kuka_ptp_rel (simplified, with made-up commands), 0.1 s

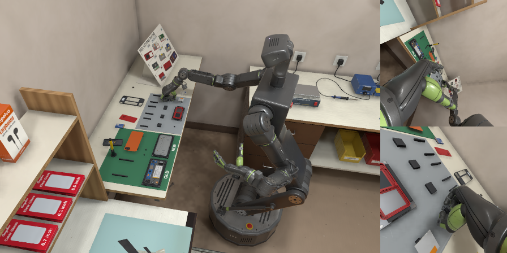R joints 55 8 -29 48 45 -63 -28, 666 -109 -2, 1 0 -100, 76 65 0, 9, tips 18 30 106, 18 64 107, 6 43 74, -10 40 66, -22 39 60. L joints -37 -8 97 135 137 -88 57, 119 347 266, 57 -77 28, -81 -49 32, 96, tips 15 12 123, 21 -106 124, 4 -106 125, -13 -107 122, -28 -104 102. Torso joints 414. Base. Camera -53 1158 1193, 29 -65 -70, -91 -42 2

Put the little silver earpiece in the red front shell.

R: PTP_REL {A1 0.09, A2 -0.03, A3 0.04, A4 -0.32, A5 0.08, A6 0.13, A7 -0.22}
